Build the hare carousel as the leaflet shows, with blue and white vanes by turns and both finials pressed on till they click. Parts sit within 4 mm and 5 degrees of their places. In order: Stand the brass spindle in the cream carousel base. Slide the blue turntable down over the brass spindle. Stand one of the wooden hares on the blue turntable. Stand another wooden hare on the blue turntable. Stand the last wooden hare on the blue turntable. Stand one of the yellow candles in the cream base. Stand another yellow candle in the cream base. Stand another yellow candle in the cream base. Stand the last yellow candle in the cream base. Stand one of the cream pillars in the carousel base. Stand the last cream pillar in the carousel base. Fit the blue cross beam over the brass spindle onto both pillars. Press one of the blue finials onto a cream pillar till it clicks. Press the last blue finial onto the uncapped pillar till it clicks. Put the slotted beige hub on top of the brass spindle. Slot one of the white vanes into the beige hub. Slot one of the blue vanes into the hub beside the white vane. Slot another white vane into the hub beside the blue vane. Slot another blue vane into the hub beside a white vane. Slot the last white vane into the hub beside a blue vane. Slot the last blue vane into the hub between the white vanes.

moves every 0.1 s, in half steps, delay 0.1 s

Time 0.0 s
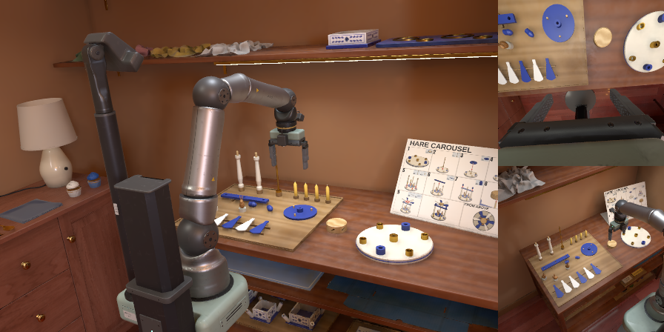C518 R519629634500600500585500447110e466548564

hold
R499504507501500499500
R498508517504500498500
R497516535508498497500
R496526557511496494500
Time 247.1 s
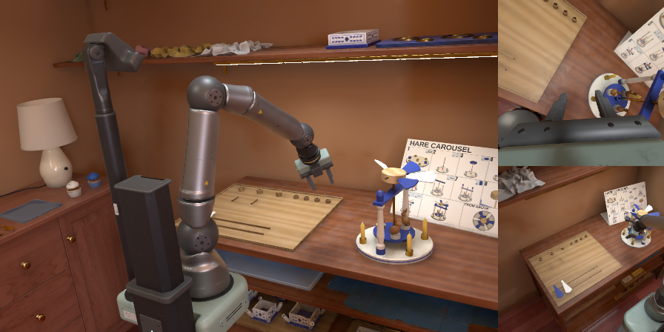C518 R540644623530587539595469497053e462546552

R410532550504512507500
R410532552504512507500
R411532551504512507500
R410534550506512508500
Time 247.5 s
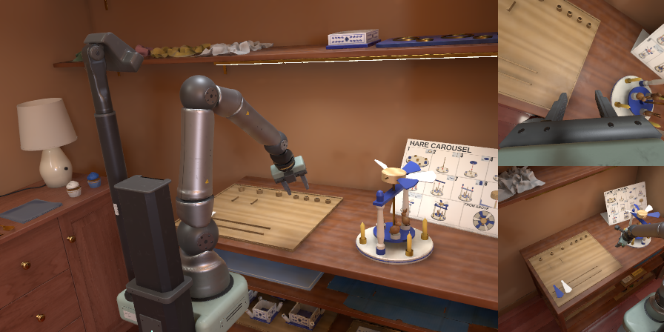C518 R520651634529587539596474488053e459546555

R408534551506512508500
R410534552504512507500
R411532551504512507500
R410532550506512508500
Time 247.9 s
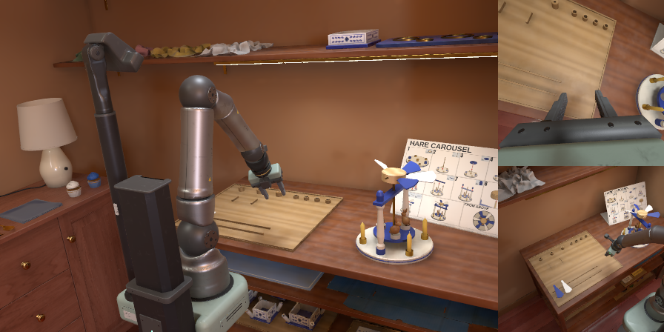C518 R501659645528587540595479479053e457547562

R410532550506514508500
R408534551504514507500
R410532552504512507500
R410532552504512507500
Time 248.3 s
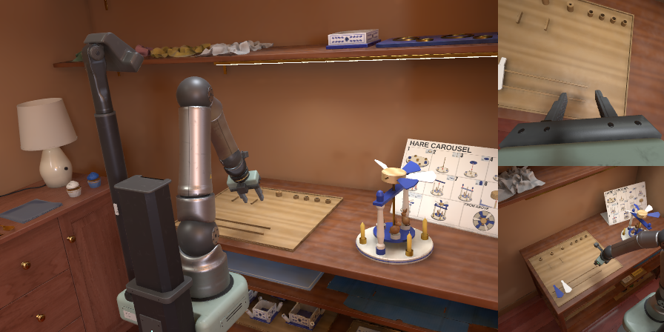C518 R481666656527587540594485469053e453549573

R410532550504512507500
R410532550507512507500
R411532551507512507500e462526555
R410532552504512507500
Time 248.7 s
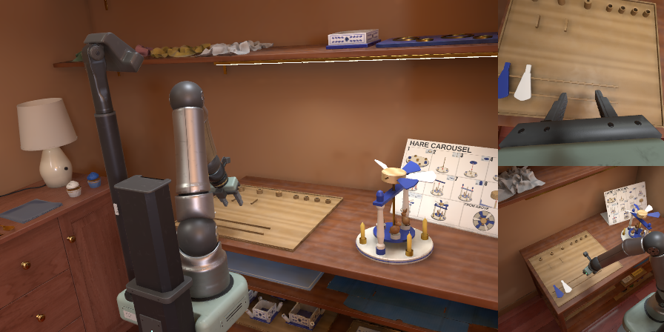C518 R461673668527587541591491460053e444554586

R411532551504512507500
R410532550504512507500
R417530545504510507500
R429526540506508505500
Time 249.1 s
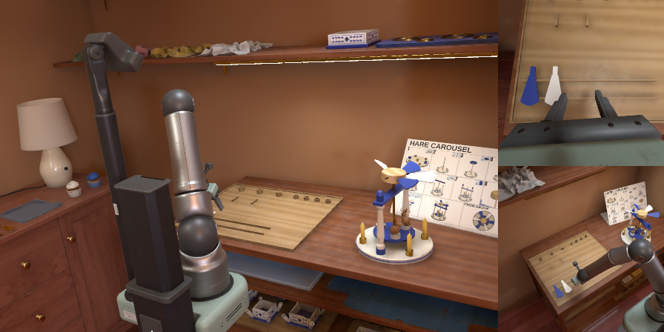C518 R441680679526587541587497452053e435562597

R447518530504508504500
R464512521
R479506511501502501500
R489504506
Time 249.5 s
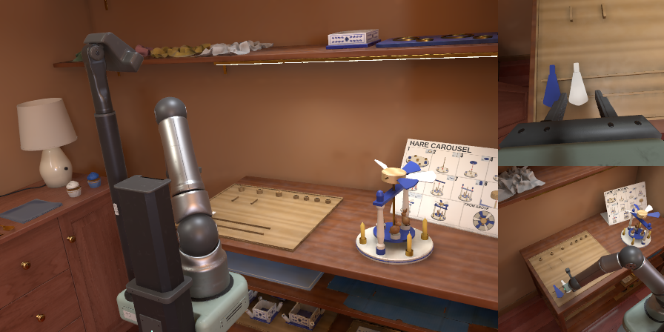C518 R431684685526587542585500447053e430566601

hold
R500500500
hold
hold
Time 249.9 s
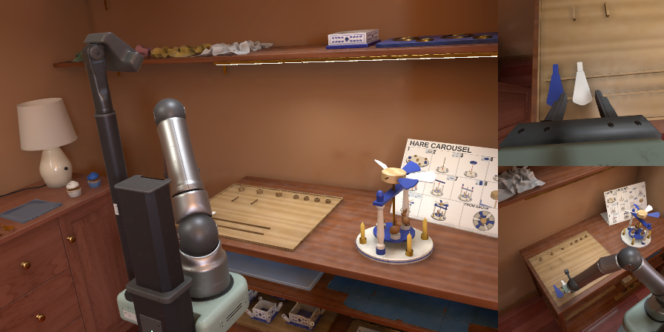C518 R430684685526587542585500447053e429566601

hold
hold
R503510506
R507520510
R510530515
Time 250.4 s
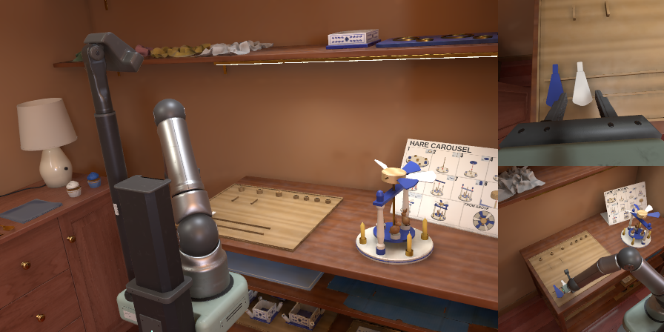C518 R430687686526587542585500447053e429568603

R512536517
R510536515
R509528514
R505518510
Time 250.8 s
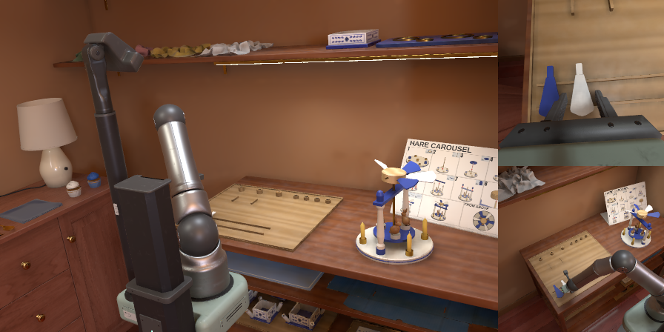C518 R433694690526587542585500447053e428573608

R503508506
hold
hold
R500502500500502500460
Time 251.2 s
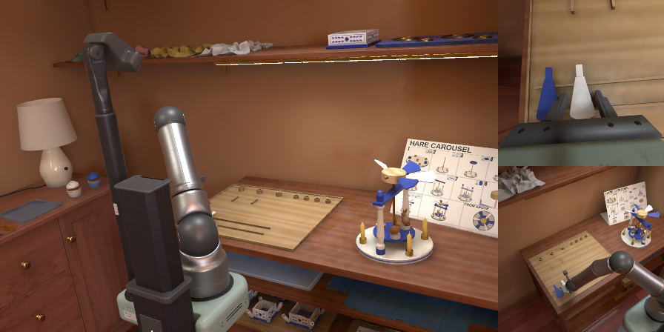C518 R433695690526587542585500447053e427574609

R500500500500502500460
R500500500500500500460
R501500499500500500490
R501500499500500500490
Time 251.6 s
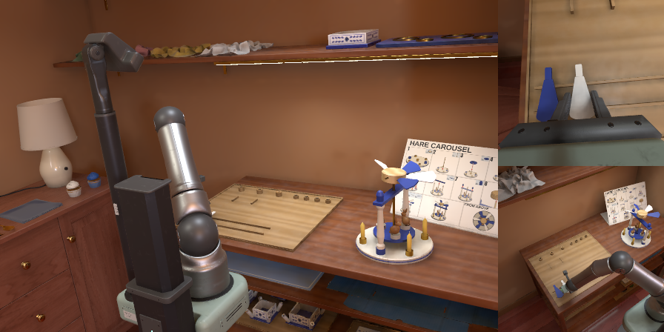C518 R433695690526587542585500447039e427574609

R499500499500500500490
hold
R500500500
hold
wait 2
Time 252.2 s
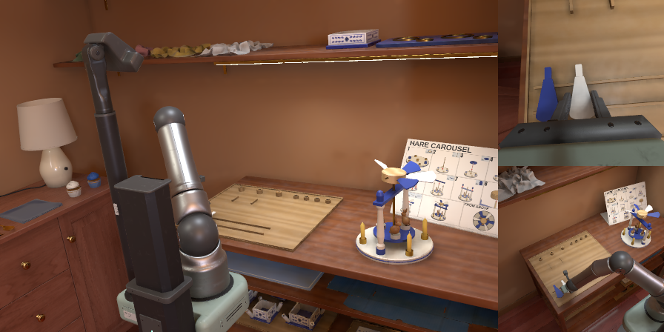C518 R433695690526587542585500447039e427574609

R500490500
R504480498
R518478487499500499500
R536478476496502499500
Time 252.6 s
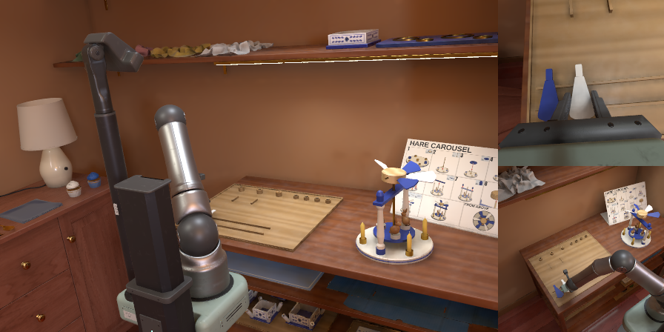C518 R435692689527587542585500447039e429571607

R557474463494504497500e542468476
R573470451493504496500
R583466444493504496500
R586464441491504497500
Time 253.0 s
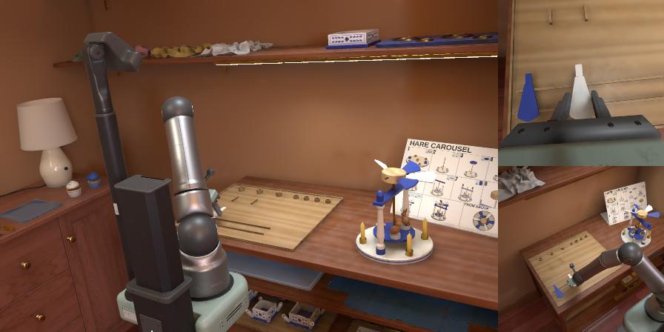C518 R450685679530588537583495444039e438563600

R587464442490506496500
R586466443490506496500
R584466442491506495500
R586466441493504496500
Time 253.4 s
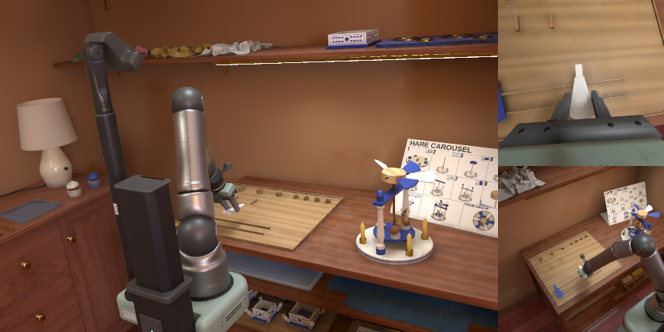C518 R469677666534589530581489442039e447556589

R584466442491504497500
R587464442490506496500
R587464442491506495500
R586464443491506495500
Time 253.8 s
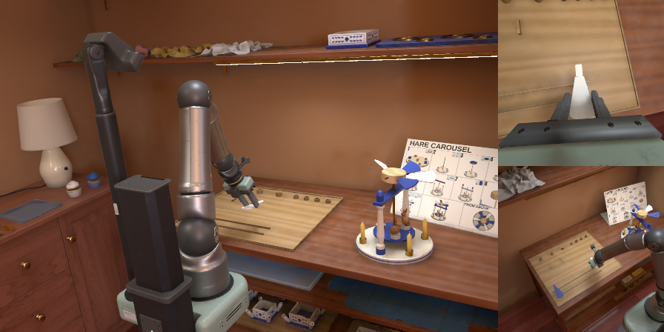C518 R488669653537590523578484440039e454551578

R587464442490506496500
R586466441490504496500
R586464441493504496500
R584464442493506496500
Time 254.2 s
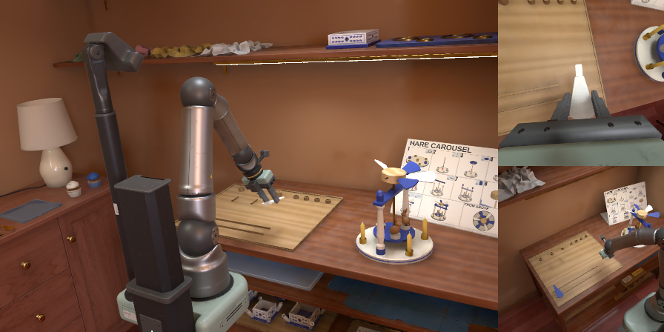C518 R507661640540590516576477439039e457548569

R586464443491506495500
R587464442491506495500
R586464441490506496500
R586464443493504496500
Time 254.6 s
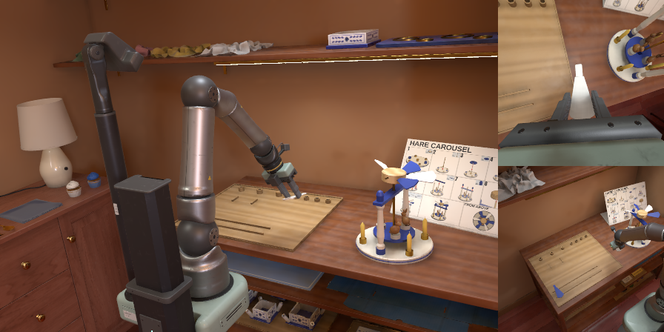C518 R526653627543590508572471437039e459547563

R586464443493504496500
R586464441491506495500
R586464441490506496500
R587464442491504495500
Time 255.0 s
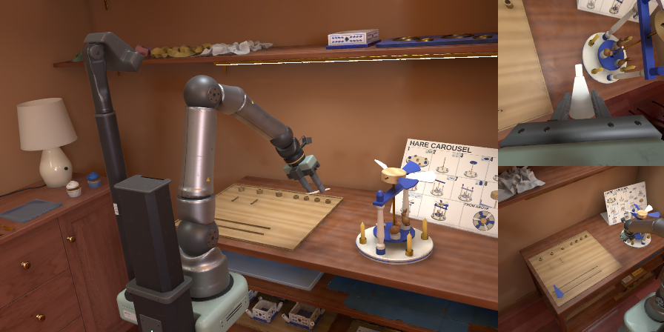C518 R545646615546589501569465437039e462547560

R587464442491504495500
R584464442493506496500
R584464442493506496500
R583464444491504495500
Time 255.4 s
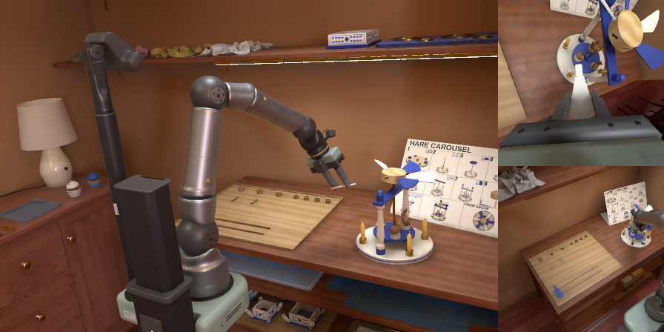C518 R564638602548587495566460436039e467548560

R573470451493504496500
R561474458494504497500
R541482470494502497500
R526488481497502497500
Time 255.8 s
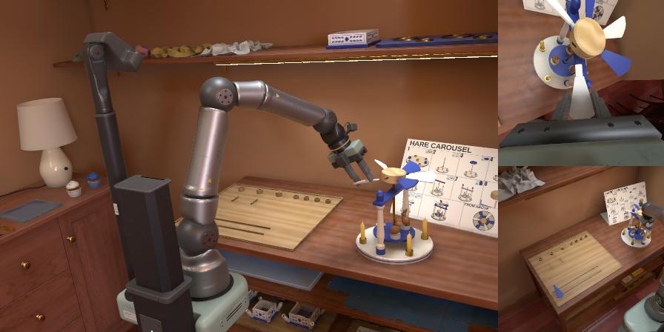C518 R577632593550586489563455437039e472549561

R514494491
R508498497
hold
R500500500
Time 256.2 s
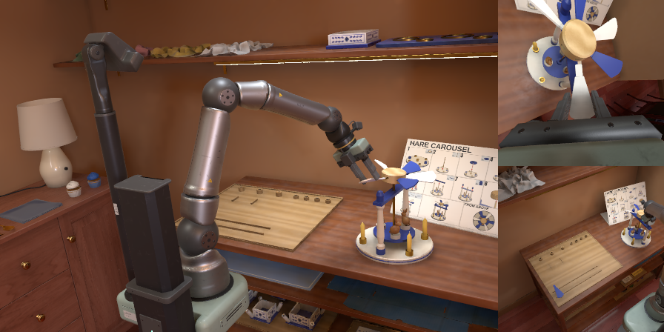C518 R579631591551586489563455437039e473549562

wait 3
R504502504
R510504507
R512504508501500501500
R510502507
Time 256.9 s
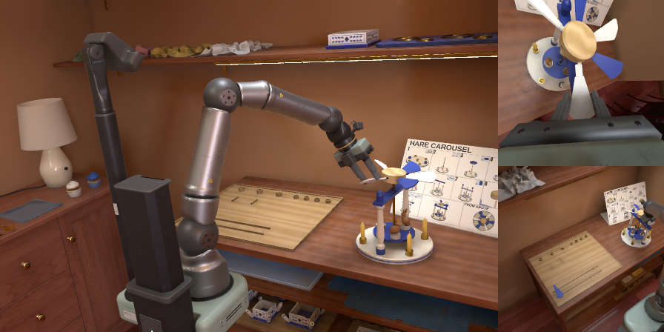C518 R580632592550586489563455437039e474550563

R510502507
R510504510
R513504512
R516502512
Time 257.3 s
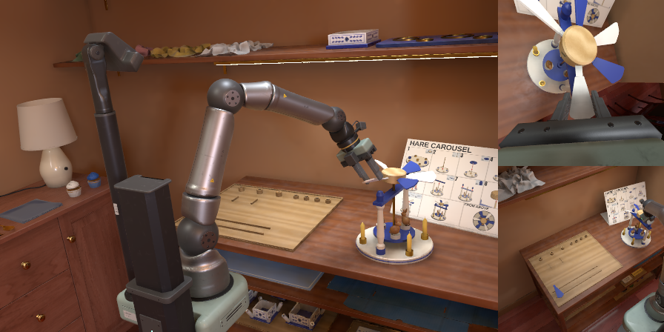C518 R583632594550586489563455436039e477551564

R513504509
R510502507
R507502504
R506502503
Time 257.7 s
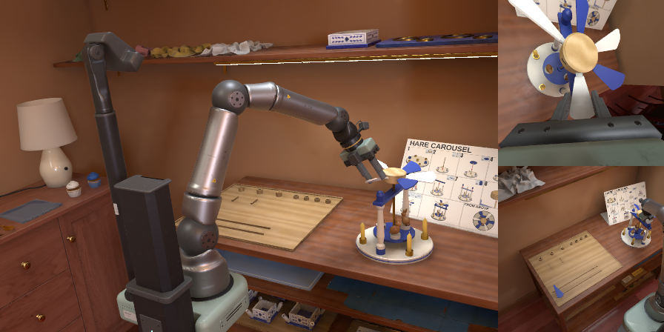C518 R585633596550586489563455436039e479552566

R501500501501498499500
R500500500501496499500
R500500497501496499500
R501502496503496500500
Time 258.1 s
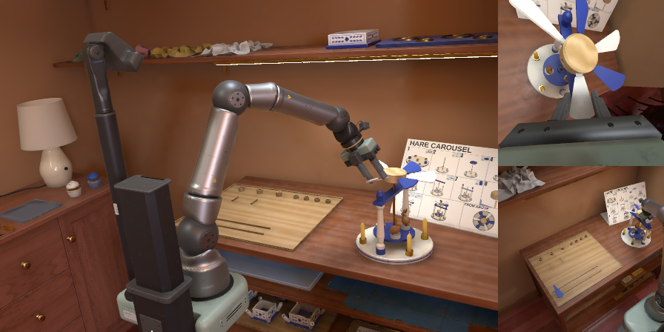C518 R586633596551586491564455437039e479552565

R500502497503496500500
R500502497503494500500
R500500497503494500500
R501500496503496500500
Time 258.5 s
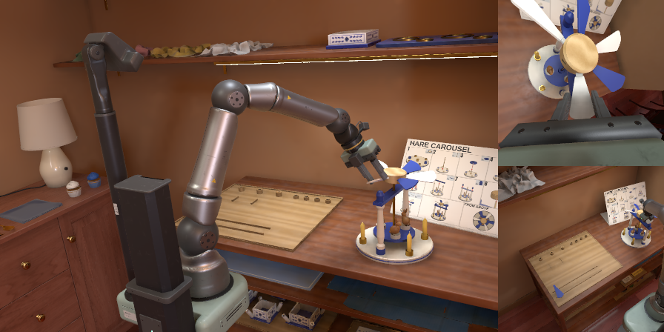C518 R586633595551586494566456439039e478552564

R500502497503496500500
hold
R499500499500498500500
R500500500500498500500
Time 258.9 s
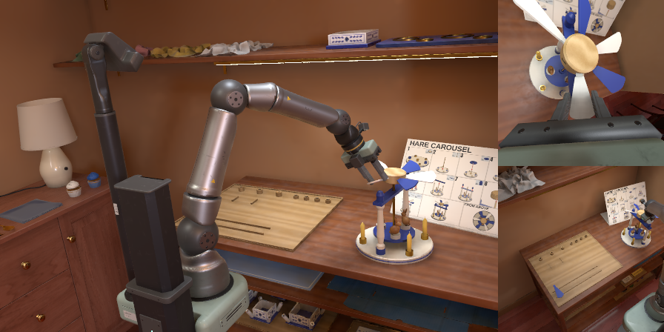C518 R586634595552586497567457440039e478551563

hold
hold
hold
R500500500500500500511
hold
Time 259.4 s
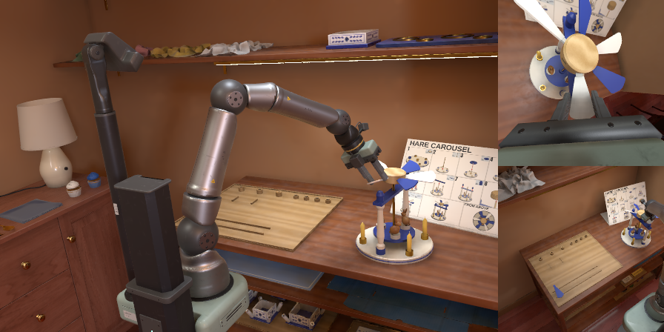C518 R586634595552586497568457440039e478551562

hold
hold
R499494499
R496484499
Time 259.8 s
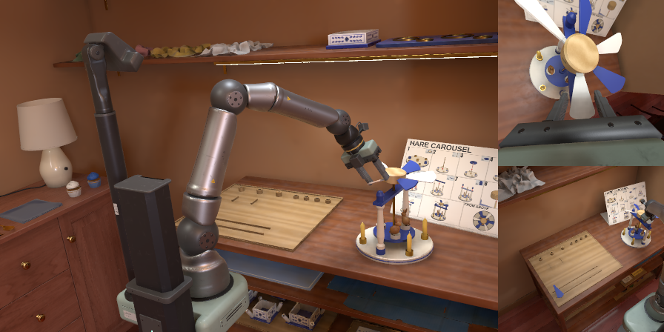C518 R586634595552586497568457440050e478551562

R490466502
R483448503
R472452509501500501503
R457474520503498503500
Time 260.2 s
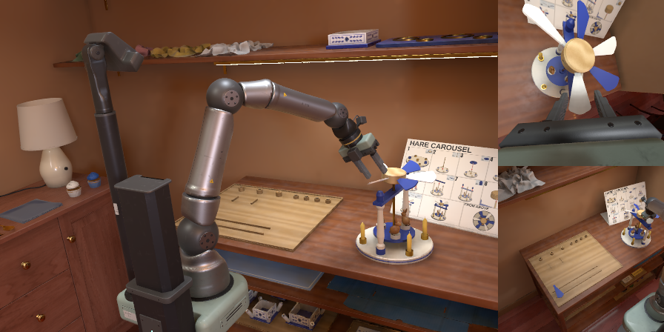C518 R583625595552586498568457440050e473549560

R440500534503498503500
R424520546506498503500
R414532551507498504500
R410536552507496504500
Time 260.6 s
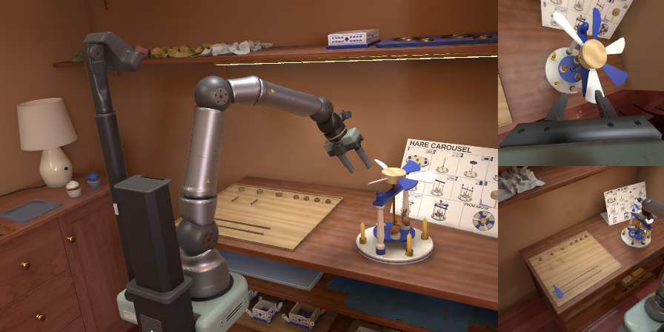C518 R569626603550587502569461439053e465547557

R410536555504496504500
R410534555506496505500
R410534552506496505500
R410536552507498504500
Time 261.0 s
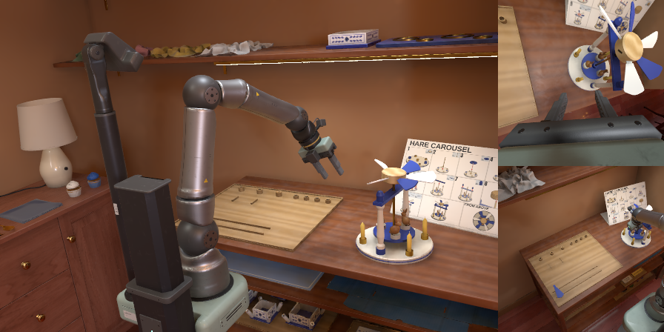C518 R549634615547588507572466440053e459546555

R410536555507498504500
R408536554506496505500
R408534554506496505500
R410534555507496504500
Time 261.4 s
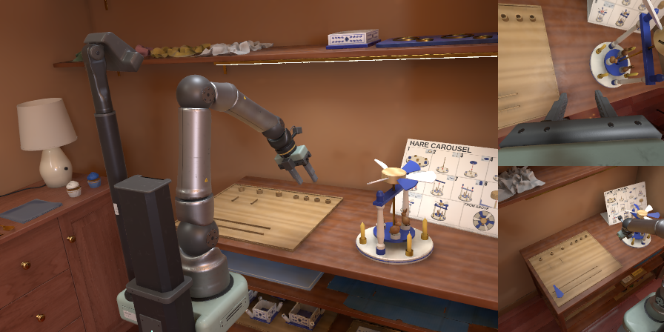C518 R529642627544589512574471440053e456545556

R410536555507496504500
R408536554506496505500
R408534554507496504500
R408534554507496504500
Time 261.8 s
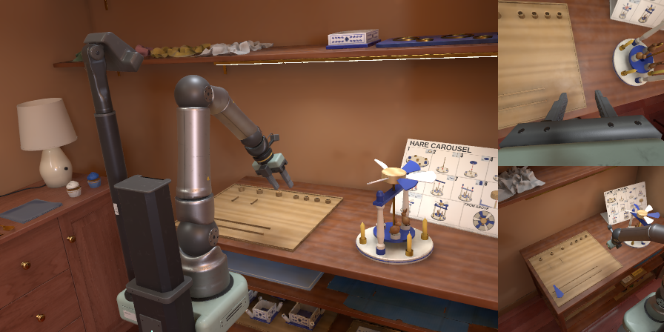C518 R509649639541589518577476441053e455546561

R408536554506498505500
R410536555506498505500
R408534554509496505500
R410534552509496505500
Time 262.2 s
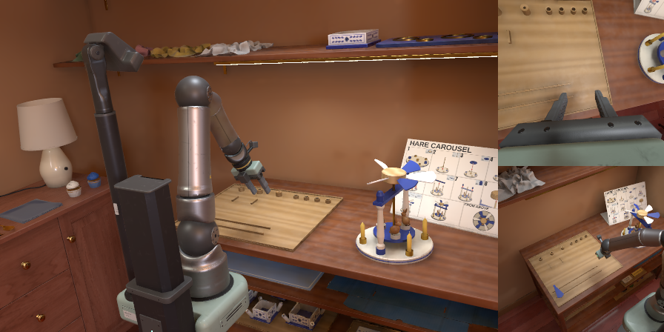C518 R488657651538589523579482441053e454548569

R411534554507496504500
R410534555506496503500e492518553
R408534554507496504500
R408534554507496504500
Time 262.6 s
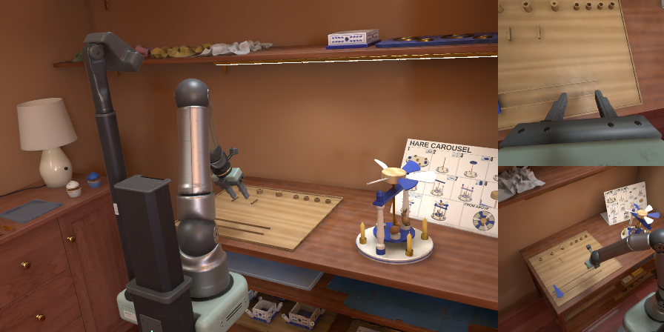C518 R468665663535589528580487442053e451552581

R407534555507496504500
R408534554507496504500
R410534552507496504500
R408534554506496505500
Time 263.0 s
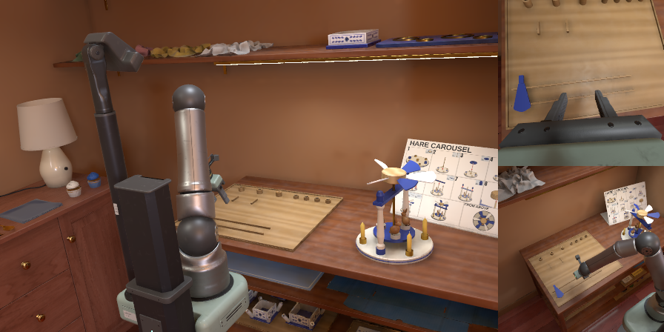C518 R448672675532589534582492444053e444558593

R410534555506496505500
R411534554507496504500
R417532548507496504500
R428526542507498504500
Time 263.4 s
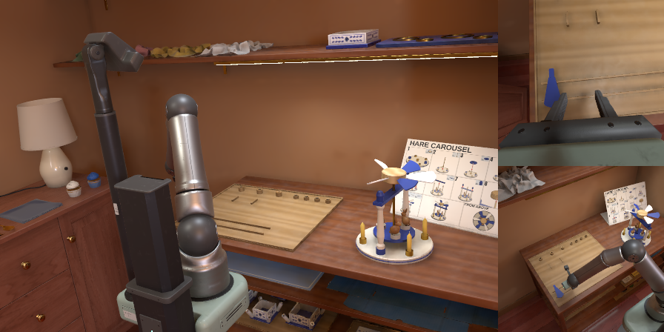C518 R428680687528588539584497446053e436567604

R444520533506498503500
R461514524504498501500
R478508515
R489504506
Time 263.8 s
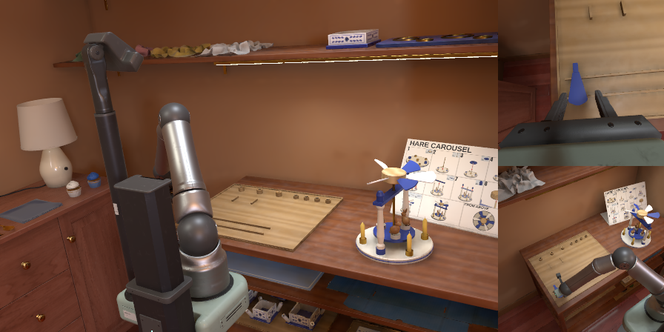C518 R417684693526587542584500446053e431572609

hold
hold
hold
hold
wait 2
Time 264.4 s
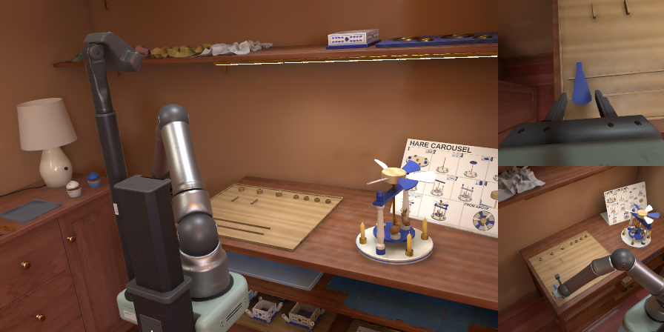C518 R416684694526587542585500447053e430572609

R503510506
R506520511500498500500
R509532514e505520521
R512536517
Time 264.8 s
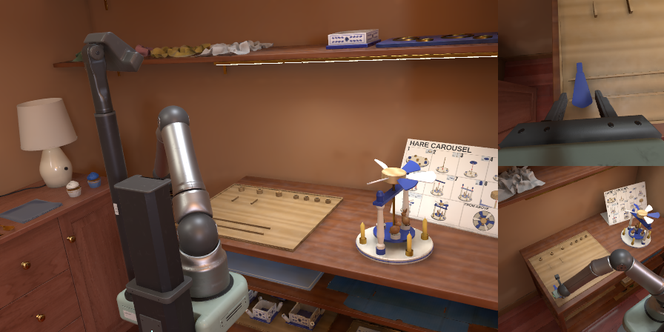C518 R418688695526587542585500447053e431575611

R510534518
R509530514
R506520508
R503508506
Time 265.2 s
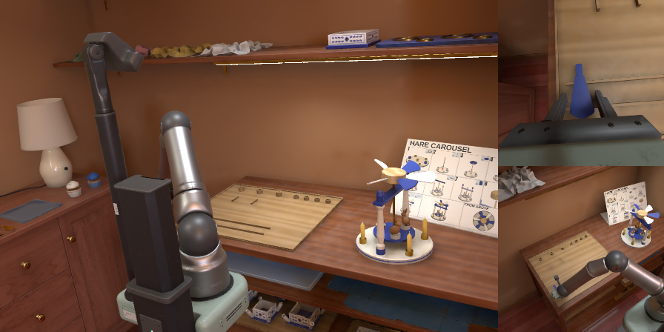C518 R419695699526587542585500447053e430580615

hold
hold
R500500500500500500460
R500500500500500500460
R500500500500500500460
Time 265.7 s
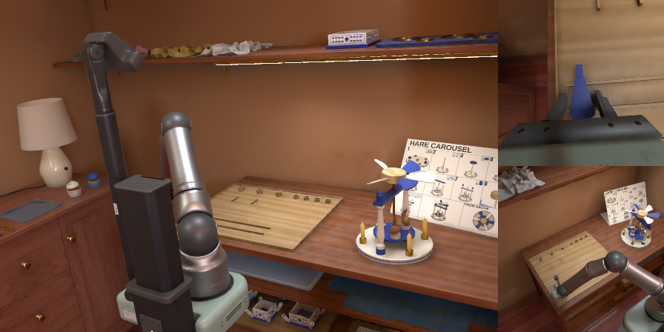C518 R420695699526587542585500447040e430580616

R500500500500500500490
R500500500500500500490
R500500500500500500490
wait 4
R501490499
R506480497
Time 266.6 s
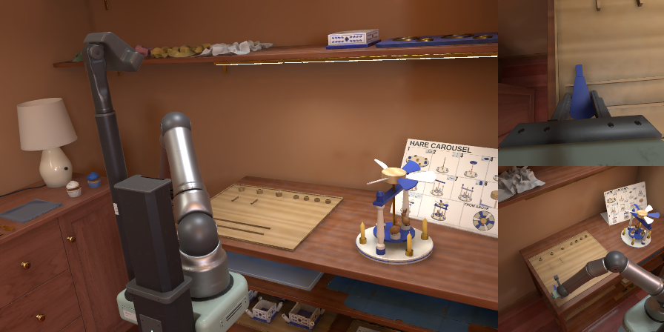C518 R420694699526587542585500447039e430579615

R521478489497504500500
R539478482494510500500
R561474470494514500500
R579470459492518500500
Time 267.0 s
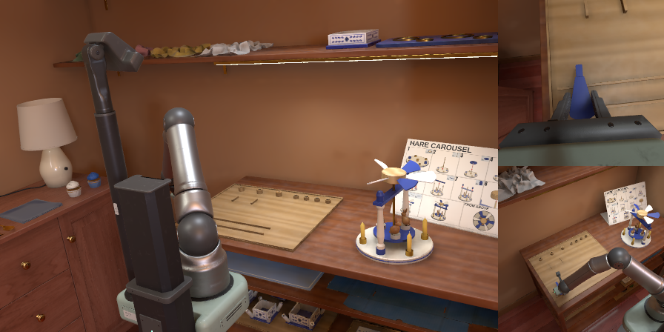C518 R428689695528588538582499442039e435574612

R589466455490522502500
R592466455489522500500
R593466453489522500500
R593466453489522500500
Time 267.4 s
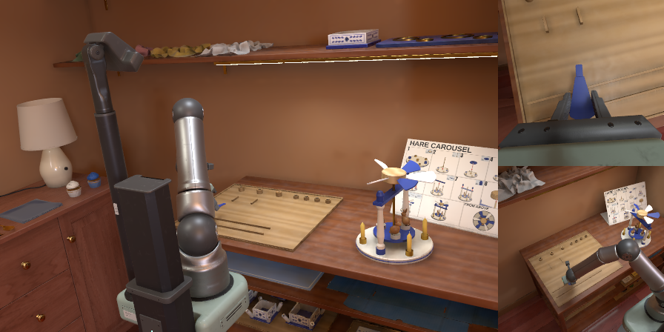C518 R448681685533591527571495430039e445567605

R593464453489522500500e548474466
R592464452489522500500
R592466452489522500500
R590466453489522500500
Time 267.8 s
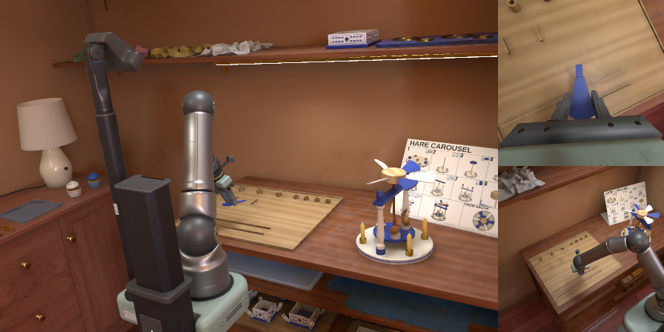C518 R468673674536592513559489420039e454561597

R593464453489522500500
R593464453489522500500
R592464452489522500500
R592464452489522500500
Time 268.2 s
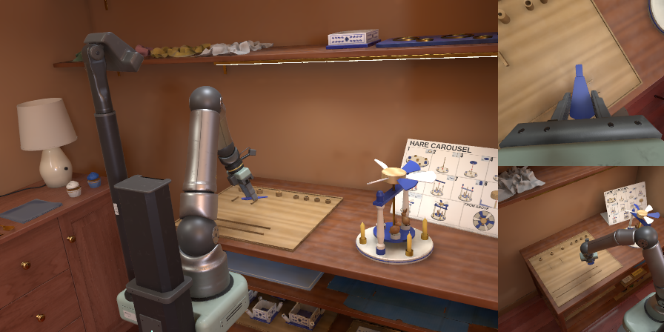C518 R489666664536593500545482412039e461558591

R592464452489522500500
R592464455490522502500
R592464455490522499500
R590464453490522499500
